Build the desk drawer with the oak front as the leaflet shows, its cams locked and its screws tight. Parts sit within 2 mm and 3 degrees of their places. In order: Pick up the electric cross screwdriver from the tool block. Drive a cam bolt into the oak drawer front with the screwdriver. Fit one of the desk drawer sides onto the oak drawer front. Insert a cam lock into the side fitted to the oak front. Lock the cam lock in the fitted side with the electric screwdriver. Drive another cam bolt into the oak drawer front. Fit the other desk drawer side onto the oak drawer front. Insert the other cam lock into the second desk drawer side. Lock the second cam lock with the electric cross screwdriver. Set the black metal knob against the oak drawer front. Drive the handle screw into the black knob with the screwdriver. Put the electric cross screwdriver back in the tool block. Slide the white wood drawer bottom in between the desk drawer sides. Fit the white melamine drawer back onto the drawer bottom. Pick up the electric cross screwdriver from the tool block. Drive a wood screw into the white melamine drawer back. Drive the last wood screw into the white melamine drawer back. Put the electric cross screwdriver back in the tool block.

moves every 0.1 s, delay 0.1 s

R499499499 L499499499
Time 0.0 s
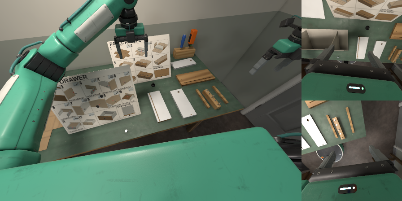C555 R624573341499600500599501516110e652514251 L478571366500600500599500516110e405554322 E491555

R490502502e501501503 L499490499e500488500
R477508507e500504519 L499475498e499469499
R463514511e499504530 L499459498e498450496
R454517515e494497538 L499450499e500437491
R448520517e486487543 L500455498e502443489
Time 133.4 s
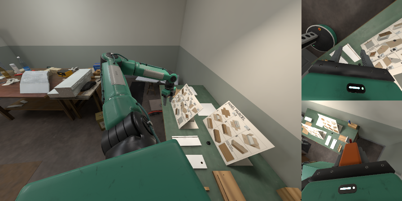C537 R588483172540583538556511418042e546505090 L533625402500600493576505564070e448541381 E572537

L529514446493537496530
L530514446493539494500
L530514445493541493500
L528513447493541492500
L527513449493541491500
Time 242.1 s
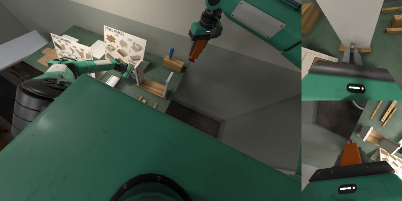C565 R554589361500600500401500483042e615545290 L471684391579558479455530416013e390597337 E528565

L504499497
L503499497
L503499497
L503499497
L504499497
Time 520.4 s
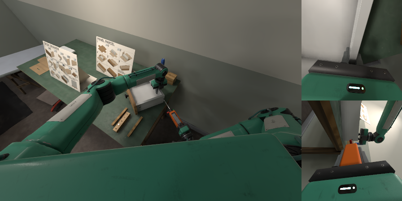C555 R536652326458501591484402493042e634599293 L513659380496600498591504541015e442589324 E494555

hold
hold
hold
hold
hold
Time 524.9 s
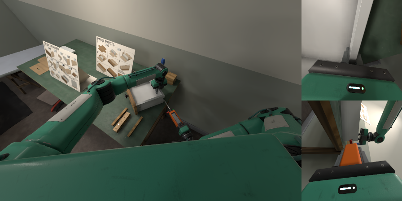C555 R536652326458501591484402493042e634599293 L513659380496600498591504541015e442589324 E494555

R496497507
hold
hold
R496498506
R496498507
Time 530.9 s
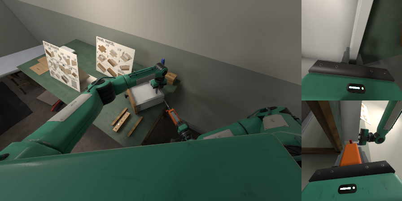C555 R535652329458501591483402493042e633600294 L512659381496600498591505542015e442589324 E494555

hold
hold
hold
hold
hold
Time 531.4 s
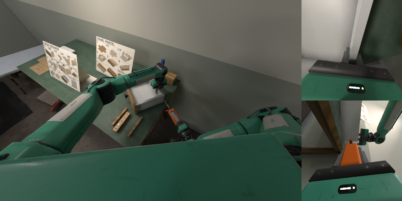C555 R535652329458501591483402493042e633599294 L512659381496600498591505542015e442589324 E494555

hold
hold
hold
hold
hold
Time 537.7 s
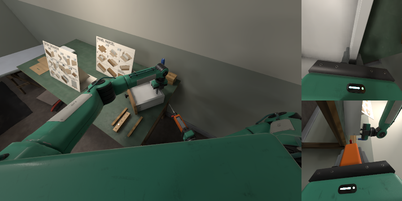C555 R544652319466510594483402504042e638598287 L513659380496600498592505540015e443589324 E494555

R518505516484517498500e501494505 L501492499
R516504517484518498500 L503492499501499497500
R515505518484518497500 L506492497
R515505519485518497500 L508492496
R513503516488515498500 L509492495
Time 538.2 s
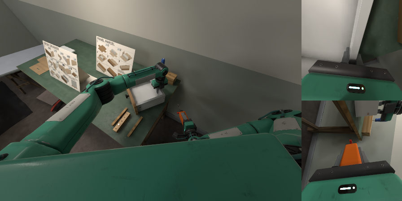C555 R554656328497540592485409539042e639596288 L515657379499600499591501541015e441589324 E494555

R510501513491511499500 L508492496
R506500507 L504491497
hold
R499498498500500499500
hold
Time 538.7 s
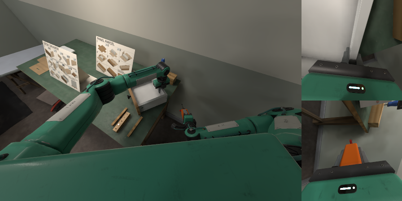C555 R557657333509550586490414550042e638595290 L518655378502600500591498541015e441589324 E494555

L498496498
L499496496499502503500
L506494488499508502500
L513492479499515502500
L515492475499518501500
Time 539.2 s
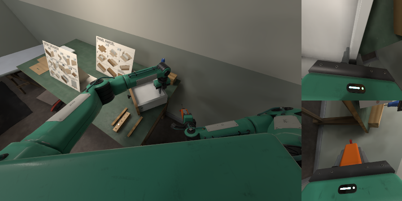C555 R557657333510550586489415551042e638595290 L519655377502600500593498537015e441589323 E494555

L513492475499518501500
L511493476499517501500e504497500
L509493477499517501500e504496501
L506494478499518502500e503497500
L503496479499518502500e502498500
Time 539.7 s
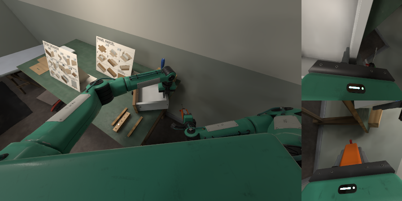C555 R557657333510550586489415551042e638595291 L527653363505600499600495501015e440590323 E494555

L500497480500518502500e500497501
L498496481500518502500e498497501
L494495482499518502500e496497501
L491496483499518503500e494496501
L489496485500518502500e492495502
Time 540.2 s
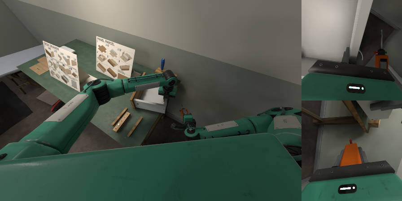C555 R557657333510550586489415551042e637595291 L527653354504600497596495471015e437590323 E494555

L487496486500519502500e489496501
L484496488500518502500e488496501
L483497489500517502500e488495501
L488497493500510502500e494496501
L495496497500504502500e501497501
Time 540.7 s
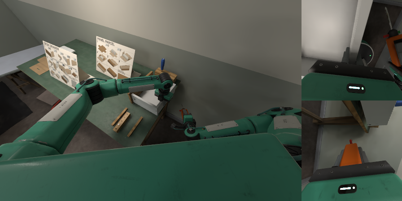C555 R557657333510550586489415551042e638595291 L519653347503600495580495440015e429589324 E494555

Le505498501
hold
hold
R499498499 L491498496501509502500
L483498494501516501500
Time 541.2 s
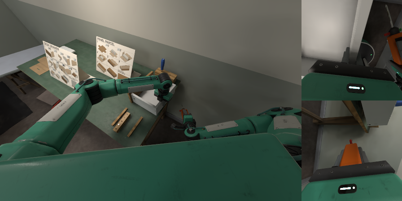C555 R557658333510550586489415551042e637595291 L519653347503600495579495439015e428589323 E494555

L478497495501519501500
L476497496501519501500e481491501
L475497497501519502500e481490501
L474496498501519502500e481490500
L473496499501519502500e480492498
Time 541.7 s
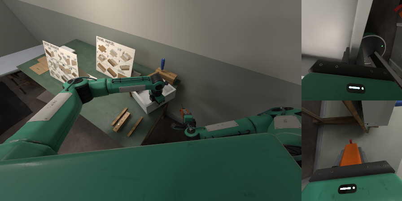C555 R557657333510550586489415551042e638595291 L507653345502600494554494416015e418586323 E494555

L473496501501518502500e481492498
L472496503501518502500e481491498
L473496504501518502500e482490498
L473496506501518501500e482490497
L473497507502518501500e483491497
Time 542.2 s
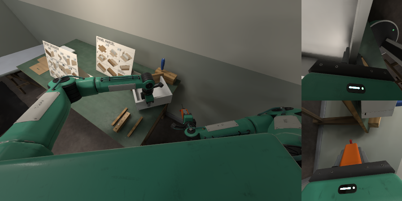C555 R558657333510550586489415551042e638595291 L493652347500600493523493403015e407583321 E494555

L473496509502519502500e484490497
L475496510502519501500e486491497
L475497511502519501500e486491497
L476498511503518501500e487492497
L476499513503518501500e487493496
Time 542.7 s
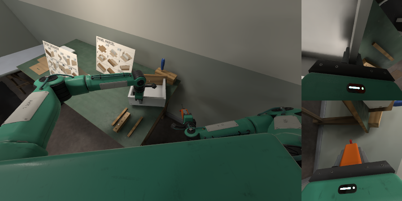C555 R558657333510550586489415551042e638595291 L479652353498600494489493401015e398579319 E494555

L477499514503518500500e488493496
L478500515504518500500e489494496
L480500516504518500500e491495497
L481500517503518499500e491494497
L482500518503518499500
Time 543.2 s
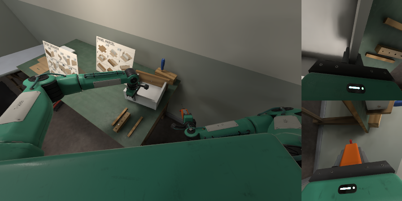C555 R558657333510550586489415551042e638595290 L468654361497600497457496410015e392576317 E494555

L484499518503517499500
L486500516503515499500
L490500512503512498500
L493501508503508498500
L497501504503505498500
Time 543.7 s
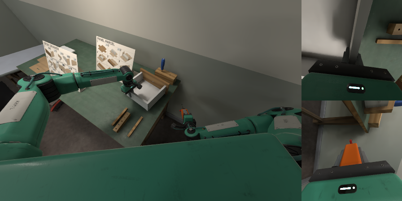C555 R558657333510550586489415551042e638595290 L461656369498600500435499424015e389575316 E494555

L499502501503502498500
L500502499502501498500
L500502498502501498500
L500500499
L500499499
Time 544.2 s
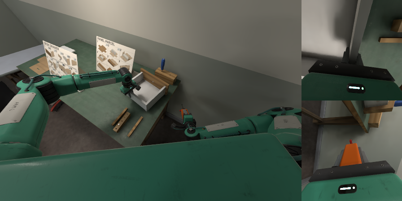C555 R558657333510550586489415551042e638595291 L460658370500600503433503426015e388576315 E494555

hold
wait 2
L500499498501501499500
L500500498
L500499498501501499500
L500500499501501499529
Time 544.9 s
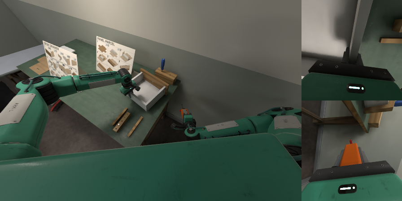C555 R558657333510550586489415551042e638595291 L460659370502600504433504426015e387577314 E494555

hold
hold
hold
R499497500
R495490506496502502500
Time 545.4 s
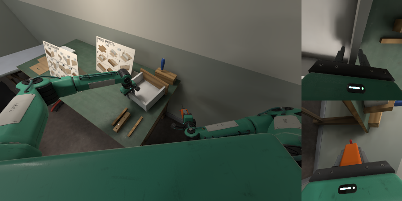C555 R558657333510550586489415551042e638595291 L460659371502600505433505426044e387577314 E494555

R490481513491504504500 L500497498
R484471520485505505500e494483522 L499484498
R479464521482506506500e490479529 L499469499500499500500
R474460515480507507500 L498460499500491499500
R470460507479506508500 L497460499499481499500e495482501
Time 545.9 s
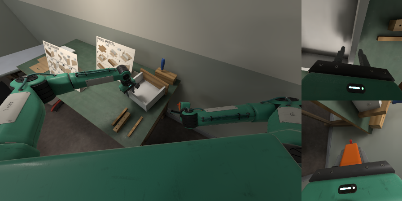C555 R550645342511570570501429571042e636589299 L460651370503600505434506425044e385574314 E494555

R465462496480505510500 L496468499499469499500e497487501
R461464487481504510500 L496479500499459498500e498493500
R459468480483504509500 L495486500498455498500
R457472477486504509500 L494487502498454498500
R455477475488503509500 L494489502498453498500
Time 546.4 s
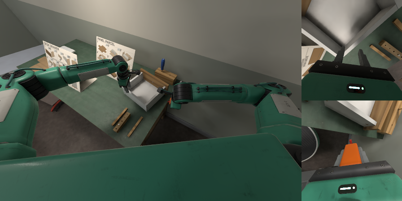C555 R533628338503590543516457589042e623584314 L458638371502600505488505401044e382568313 E494555

R454480474489503509500 L493490502498453498500e498499499
R452484475490504508500e458499527 L493491502498454498500
R450486478491504507500e455491528 L493492502499454498500
R449488481492504506500e452493525 L492492502499453498500
R448491483493505505500e451489523 L491493503498453498500
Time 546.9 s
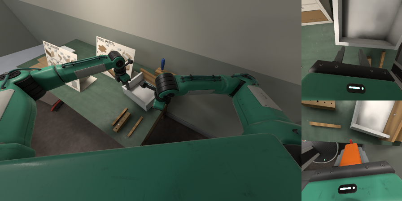C555 R505617324490597522528481594042e602585329 L455633372503600504574501433044e381568312 E494555

R447493486493505504500e449489520 L491493504498453498500
R448494489494505503500 L491493503498454498500
R447496490494506502500 L491494503498453499500
R448497491495506500500e444501506 L491494503498454499500
R449499491495506498500e446486507 L490493504499454498500
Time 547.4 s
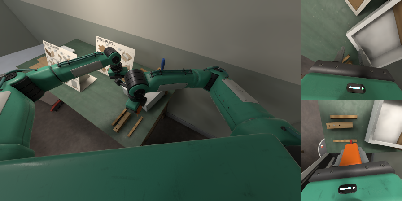C555 R477615318487599511538495592042e573582338 L450630375502600503599497515044e379569311 E494555

R449499491496506497500e445483504 L488492505499455499500
R449499491496506497500e444491498 L489492504499463499500
R452500491496506496500e445497493 L492494503499473499500
R461500492497505496500e455496492 L496496501499486500500
R472500494498503497500e469490495 L500497500500495500500
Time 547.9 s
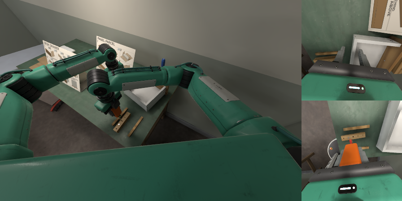C555 R450615313496600503548500588042e543577338 L444627377503600503568496573044e378569309 E494555

R487499497e485491498
R498498499500501500500e496496500
hold
R502499500500500500500
hold
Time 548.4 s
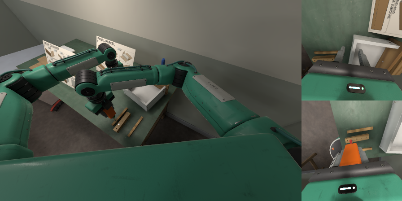C555 R445615312498600502550500587042e534574337 L444626377503600503567496574044e377569309 E494555

hold
hold
R502498499 L503499499
R503498499
L503499499
hold
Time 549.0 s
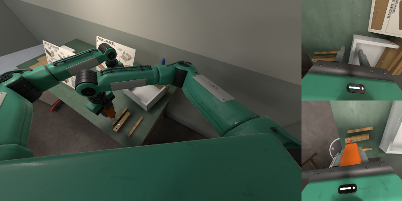C555 R445615312498600502549500587042e534574337 L445626378503600503567496574044e378569309 E494555

R501498498
hold
R502500498
R503504498
R504507497
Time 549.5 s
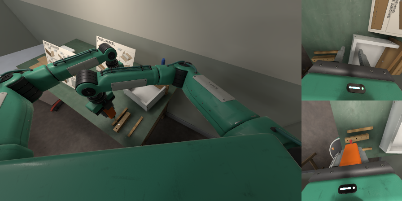C555 R445616312498600502549500587042e534574337 L445626377503600503567496574044e378569309 E494555

R504507497
R503506498
R502505499
R501503499
hold
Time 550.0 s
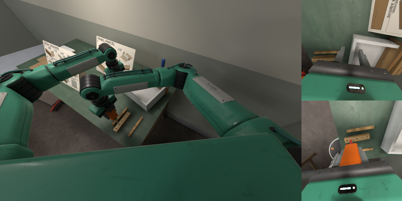C555 R446620311498600502549500587042e536577336 L445626377503600503567496574044e378569309 E494555

hold
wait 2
R501499499
R501500499
R501501499
hold
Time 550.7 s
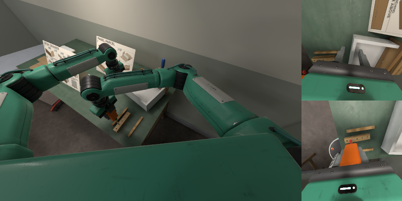C555 R446621311498600502550500587042e536577336 L445626377503600503567496574044e378569309 E494555

R501500499
hold
R501500499
hold
hold
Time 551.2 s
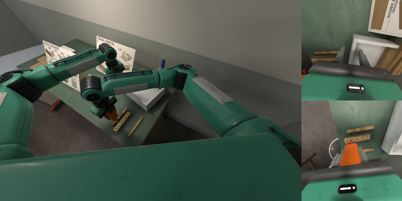C555 R446622311498600502550500587042e535578336 L445626378503600503567496574044e378569309 E494555

hold
hold
R502495499500500501500
R502489499
R501485499
R501485499
